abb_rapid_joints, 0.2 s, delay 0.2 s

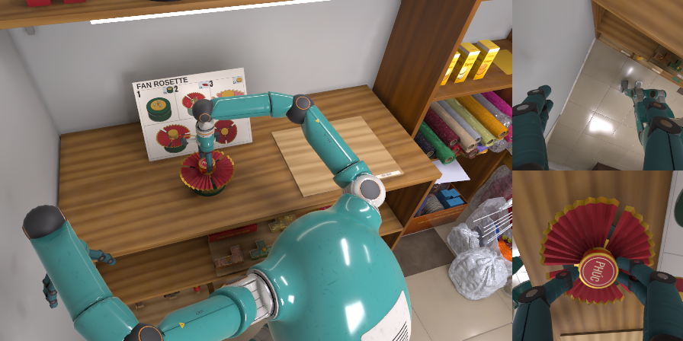R joints 138 40 -93 71 114 -88 84, 575 -15 113, 2 0 -100, 90 -43 2, 50, tips 0 -33 145, 12 33 146, -12 33 146. L joints 61 135 -26 94 -50 99 -88, 362 503 237, 0 0 -100, 0 -100 0, 126, tips 0 75 145, 12 -74 147, -12 -74 147. Torso joints 358. Base. Camera -184 494 1089, 47 -47 -74, -67 -74 5
T_ROB_R: MoveAbsJ [138.5,39.6,-92.7,70.9,113.7,-87.6,84.1], vmax, fine, tool0;
T_ROB_R: g_MoveTo 49.7;
T_ROB_R: Set_thumb [0.0,-33.5,144.9];
T_ROB_R: Set_index [11.5,33.2,146.4];
T_ROB_R: Set_middle [-11.5,33.3,146.3];
T_ROB_L: MoveAbsJ [61.2,135.4,-25.6,93.5,-50.5,98.7,-88.1], vmax, fine, tool0;
T_ROB_L: g_MoveTo 126.1;
T_ROB_L: Set_thumb [0.0,75.1,145.4];
T_ROB_L: Set_index [11.5,-74.1,146.5];
T_ROB_L: Set_middle [-11.5,-74.1,146.5];
Set_torso [357.9];
Set_base [0.0,0.0,0.0];

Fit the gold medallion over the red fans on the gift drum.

T_ROB_R: MoveAbsJ [141.4,38.1,-99.1,69.3,118.6,-85.1,134.4], vmax, fine, tool0;
T_ROB_R: g_MoveTo 35.1;
T_ROB_R: Set_thumb [0.0,-11.9,138.8];
T_ROB_R: Set_index [11.5,15.9,142.5];
T_ROB_R: Set_middle [-11.5,15.3,142.3];
T_ROB_L: MoveAbsJ [61.1,135.3,-25.6,93.6,-50.6,98.6,-88.1], vmax, fine, tool0;
Set_base [-0.1,0.0,0.0];
